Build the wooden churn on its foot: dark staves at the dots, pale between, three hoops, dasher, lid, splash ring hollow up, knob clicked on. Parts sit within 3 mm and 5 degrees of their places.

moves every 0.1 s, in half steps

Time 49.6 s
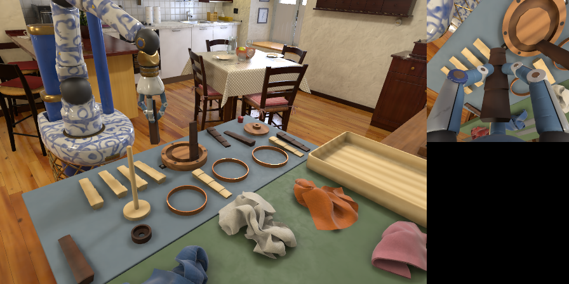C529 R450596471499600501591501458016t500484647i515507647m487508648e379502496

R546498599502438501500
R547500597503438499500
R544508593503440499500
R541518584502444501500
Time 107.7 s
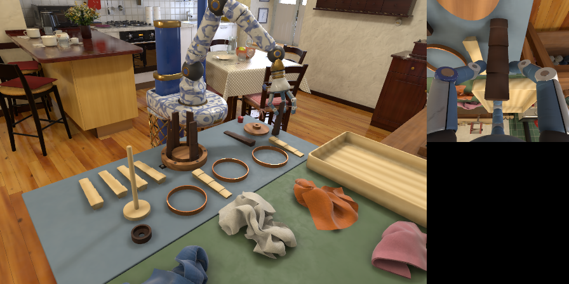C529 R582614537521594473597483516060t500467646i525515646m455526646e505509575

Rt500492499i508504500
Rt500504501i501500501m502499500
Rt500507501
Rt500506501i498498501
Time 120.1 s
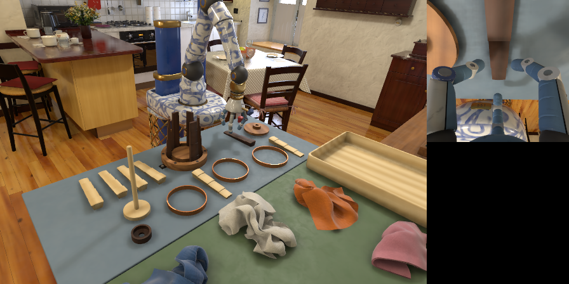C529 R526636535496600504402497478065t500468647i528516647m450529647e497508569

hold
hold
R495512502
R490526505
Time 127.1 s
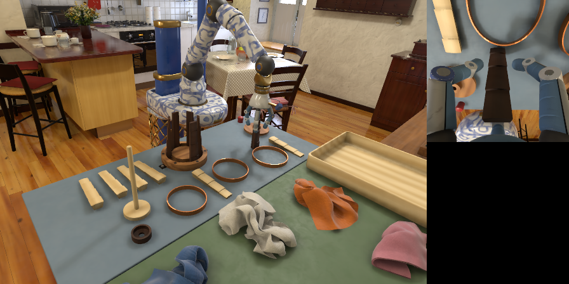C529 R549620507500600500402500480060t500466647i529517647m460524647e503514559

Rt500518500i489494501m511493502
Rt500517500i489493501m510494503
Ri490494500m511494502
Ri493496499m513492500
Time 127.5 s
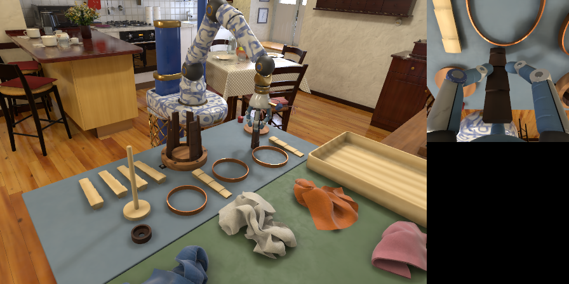C529 R549620507500600500402500480032t500484647i518510648m470517650e503514559

Rm515491498
Rm514491497
hold
Rm507496498
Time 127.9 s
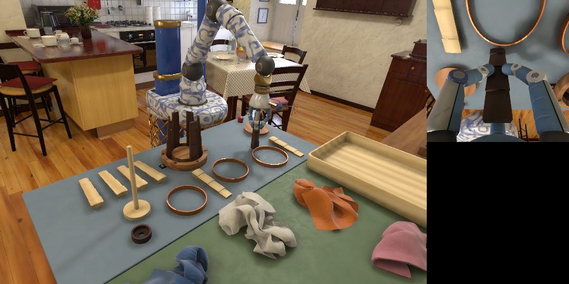C529 R549620507500600500402500480017t500484647i514508647m484509648e503514559

Ri498500499m510495497
Rt500501499m513493495
Ri496500498m515492493
Rt500502498i495501498m516491491
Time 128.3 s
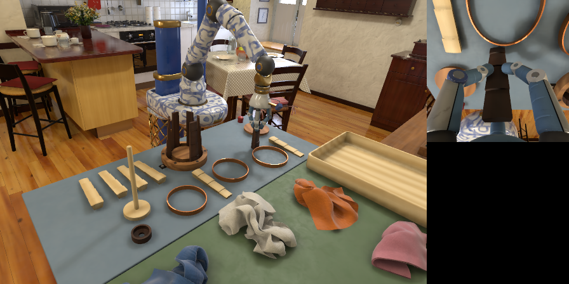C529 R549620507500600500402500480016t500483647i515507647m486508648e503514559

R498496499t500503498i493502497m517491490
R498476499t500504498i491504497m516491490
R497454497500502500500
R484442479500508500500
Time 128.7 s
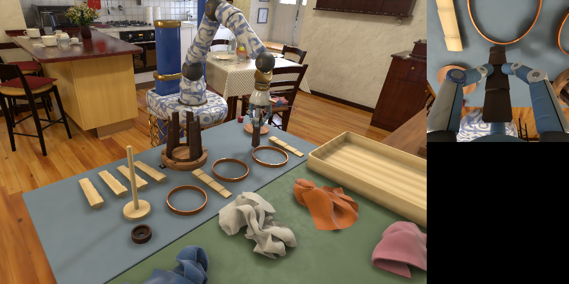C529 R549616507500600500402500480016t500483646i515507646m487508648e502512561

R467442458500516500500
R449458436500522500500
R440472422500528500500
R435482416500530500500
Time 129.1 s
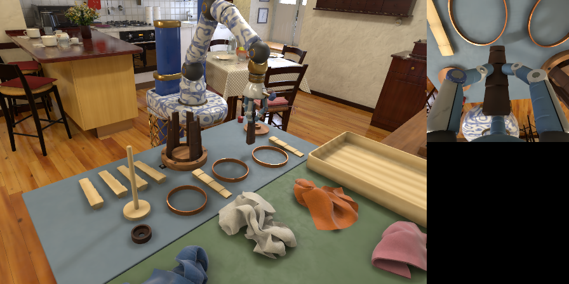C529 R539606494500600500400500496016t500483646i515508646m487508647e499512558

R435482416500530500500
R434480415499530502500
R435482418499530502500e485526454
R437482418498530499500
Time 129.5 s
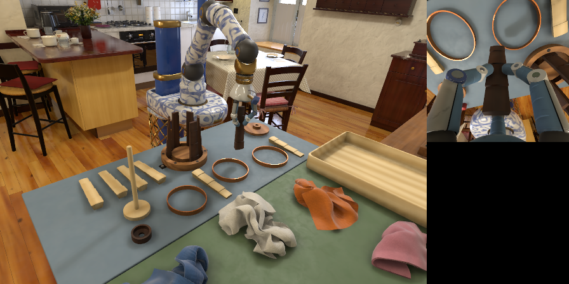C529 R526602476500600500402500518016t500483646i514508646m487508647e496517549

R435482418498530499500
R435482418500530500500
R431484421499530502500
R421484436497534501500
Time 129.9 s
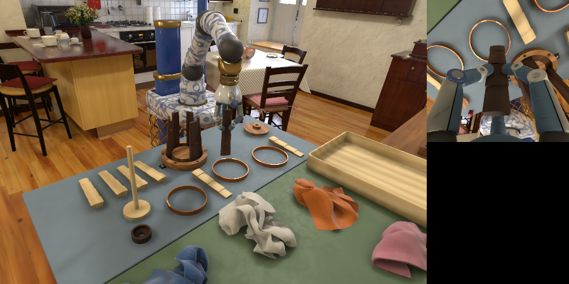C529 R511598458500600500408500540016t500483646i514508646m487508647e494526537

R412486456498536499500
R401488484498536499500
R398494509499534502500
R398496532499532502500
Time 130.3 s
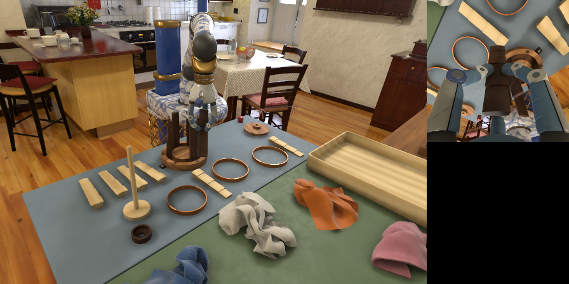C529 R491596454500600500422500563016t500483646i514508646m487508647e487527535

R405500541500530500500
R408506545500528500500
R418520542499526502500
R450544526499516502500
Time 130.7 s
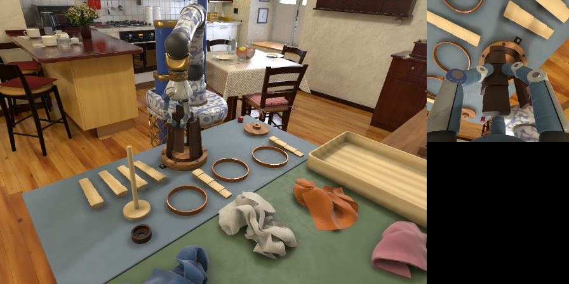C529 R471598462500600499437501578016t500483646i514508646m487508647e481519543

R481562512500506500500
R497560503502502501500
R501546503e495508490
R501526503
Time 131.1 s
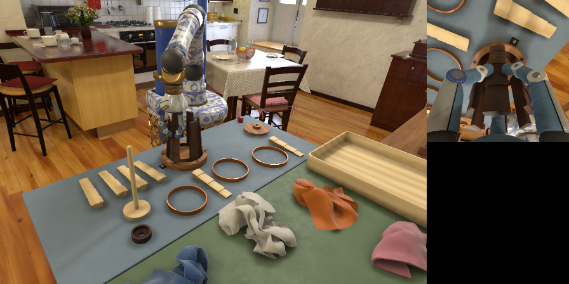C529 R469610464499600500440500580016t500483646i514508646m487508647e480521541

hold
hold
hold
hold
hold
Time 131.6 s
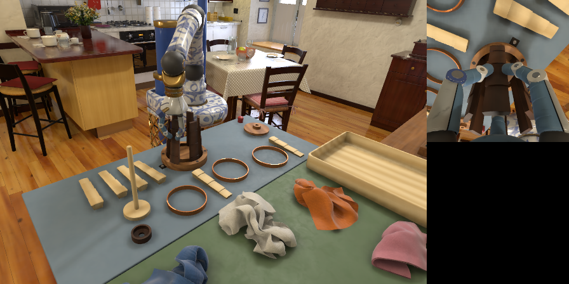C529 R468611464499600500440500580016t500483646i514508646m487508647e479521541

R502496501508496496500
R502492501515494493500
R501496498515496493500
R498502499515498495500
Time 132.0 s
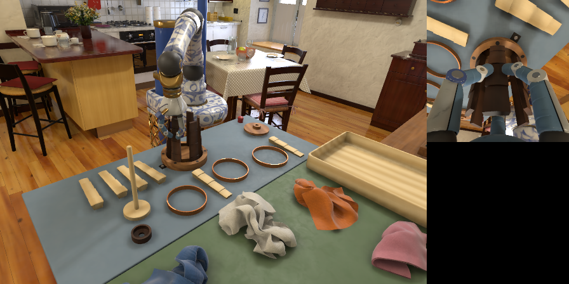C529 R469611464503600509437495578016t500483646i514508646m487508647e478524537

R498504499512500496500
R499506497510500497500
R501504498505500498500
R501504498
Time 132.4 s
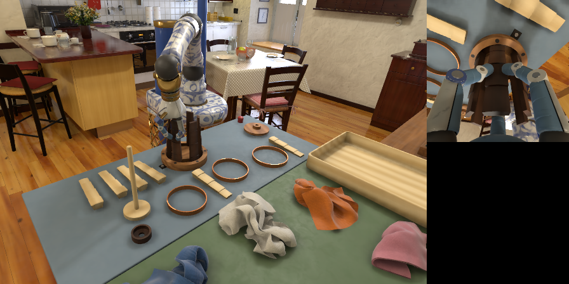C529 R469612464505599515437492577016t500483646i514508646m487508647e477528533

R499502497
R498500495
R500500496
R499502497
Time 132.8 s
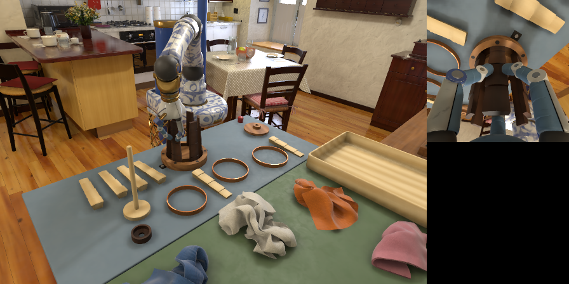C529 R468612464505599515437492577016t500483646i514508646m487508647e477529532

R501504503497500501500
R502504505495500502500
R503504510493500502500
R503504510490500503500
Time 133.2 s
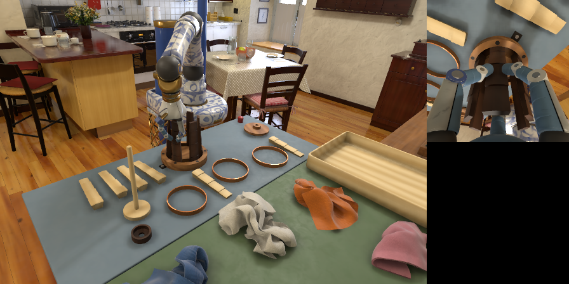C529 R469613465504599511437494578016t500483646i514508646m487508647e477526534

R503504510490500503500
R503504510492500504500
R503506510492500504500
R505508510493500502500
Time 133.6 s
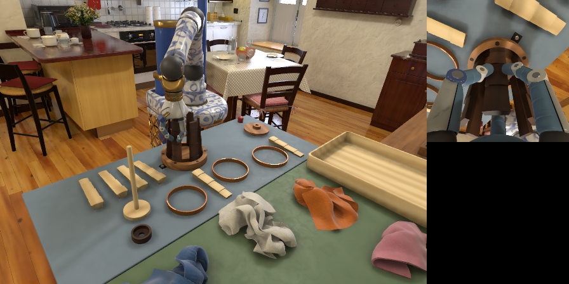C529 R469615467502600505437497578016t500483646i514508646m487508647e479522539

R503506510493500502500
R502506507495500502500
hold
hold
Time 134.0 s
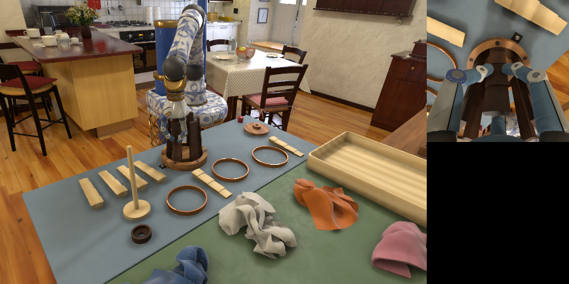C529 R470616468501600502437499578016t500483646i514508646m487508647e480520541

hold
Rt500483499i510506499m489506500
Rt500487497i509505498m485508502
Rt500489496i509505498m484509503
Rt500491500i512507500m483510503
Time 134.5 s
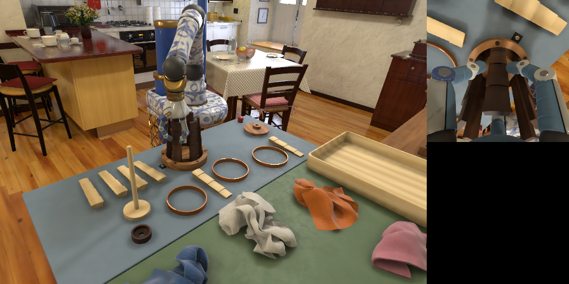C529 R470616468501600502437499578039t500471644i522512644m476514649e480520541

Rt500496502i507504501m485509500
Rt500498503i504503502m487508499
Rt500502502m487507498
Ri499500501m487507497
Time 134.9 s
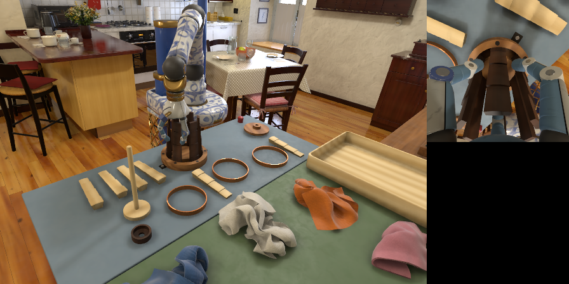C529 R470616468501600502437499578058t500467646i529516646m461523649e480520541

hold
hold
hold
hold
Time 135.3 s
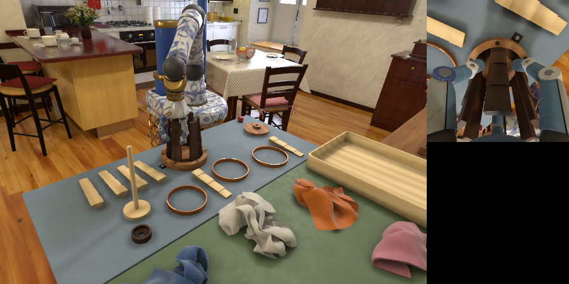C529 R470616468501600502437499578065t500468647i528516646m450529647e480520541

hold
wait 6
R500476500
R499446502
R499418502
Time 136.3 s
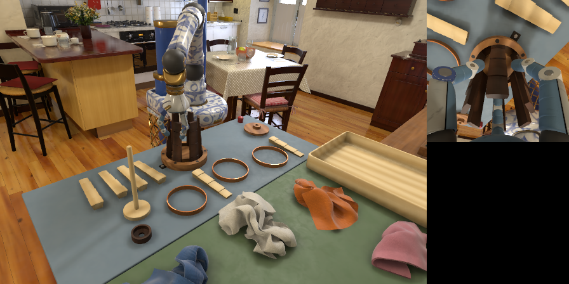C529 R470608468501600502437499578065t500468647i528516646m450529646e480519543

R506406502500496500500
R530416499500472500500
R557440496502448501500
R579470494502430501500
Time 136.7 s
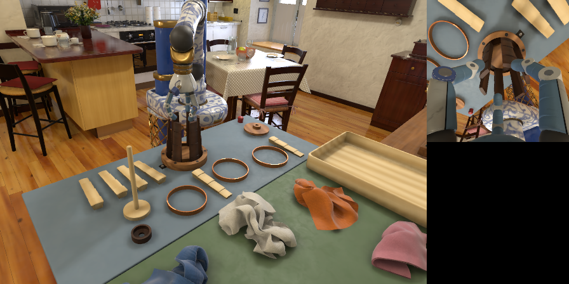C529 R478592467500600502419499559065t500468647i528516646m450529646e481516547

R588490493502420501500
R592498494502416501500
R594502495500416500500
R592508500500416500500
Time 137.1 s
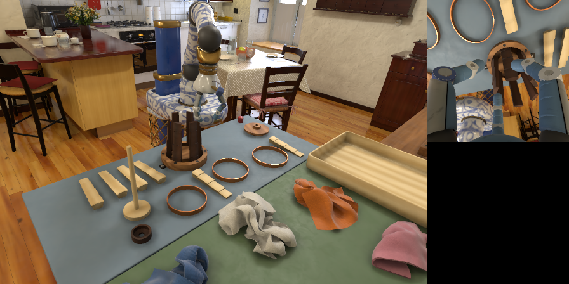C529 R498592466498600502400498500065t500468647i528516646m450529646e486518545

R591512508500416500500
R585522517502416501500e514504497
R584528525502416501500
R584530527500416500500
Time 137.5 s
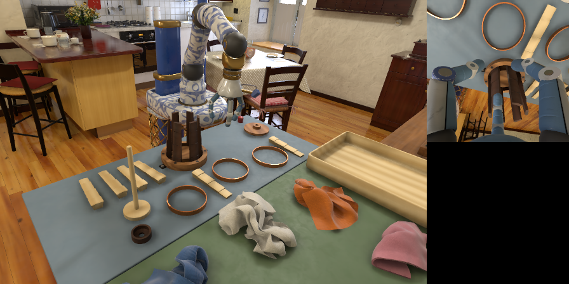C529 R517597470496600501420498441065t500468647i528516646m450529646e490519544

R585528530500416500500
R583528529500416500500
R581530528500416500500
R583532529500416500500
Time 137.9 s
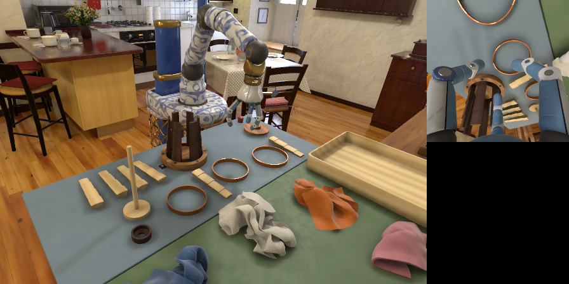C529 R535604477496600499471498404065t500468647i528516646m450529646e495520545

R583530529500418500500
R583530529500416500500
R585530530500414500500
R584530527500416500500
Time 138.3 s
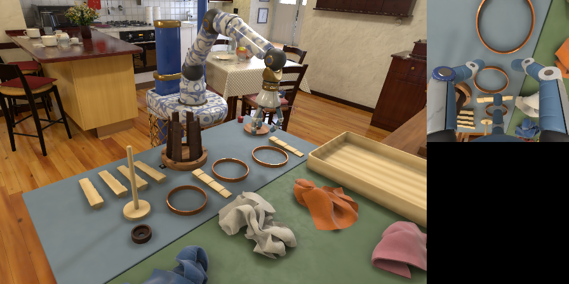C529 R553610483497600497533498406065t500468647i528516646m450529646e501523543

R584530527500416500500e524528481
R583530529500416500500e526532482
R581530528500416500500e532534484
R583530529498416499500e535534486
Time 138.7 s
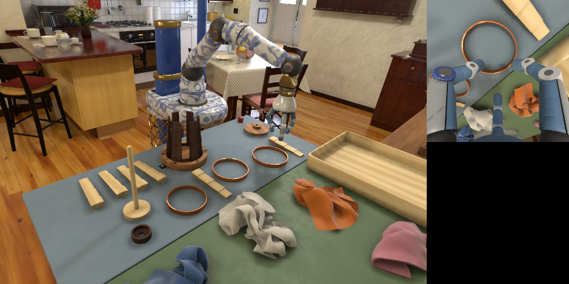C529 R571617489499600496582499443065t500468647i528516646m450529646e507530539

R583530529498416499500
R585530530499416497500
R579532528501420498500
R564548522500432500500
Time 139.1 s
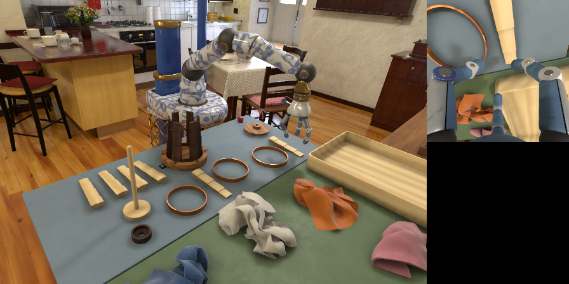C529 R588624495502600496600498500065t500468647i528516646m450529646e516540536

R549564516498450499500
R529562509498474499500
R508546501499492497500
R498526499
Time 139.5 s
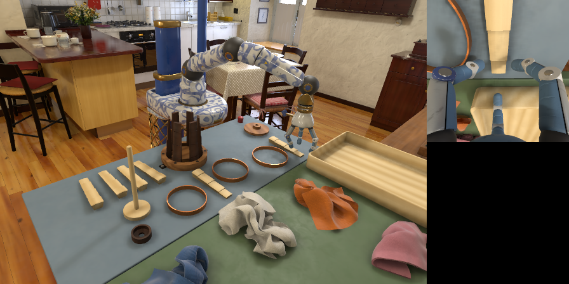C529 R593635497503600496598498518065t500468647i528516646m450529646e522548535

hold
Rm498501500
Rm496502500
R500502500m494503500
R499514504502500501500m493504500
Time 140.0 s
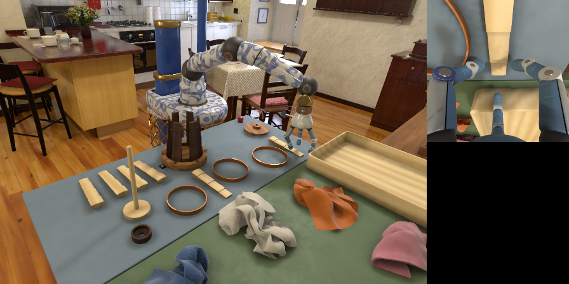C529 R593637497504600496598497518064t500468647i528516646m451528647e521548534

R497526507501498503500m492504500
R497532507m494504499
R499526504m498502499
R500516500m503499499
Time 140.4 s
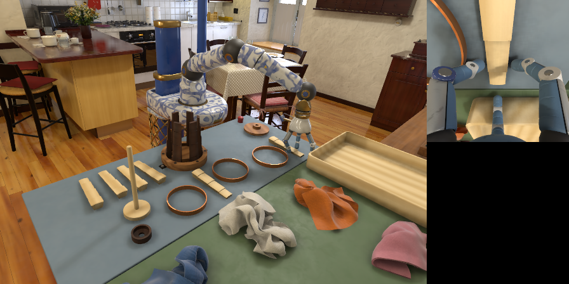C529 R593643499503600496598498519069t500468647i528516646m445532647e522550534

Rm508496499
Rm511494499
Rm505497500
Rt500507500i494496500m500500501
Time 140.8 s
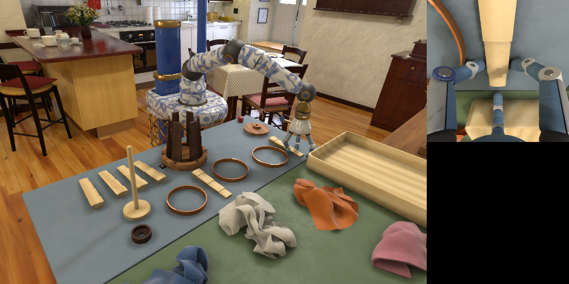C529 R593643498503600496598498519063t500468647i528516646m453527646e522550534

Rm496502501
hold
hold
Rt500503500i496498500
Rt500504499i495497500
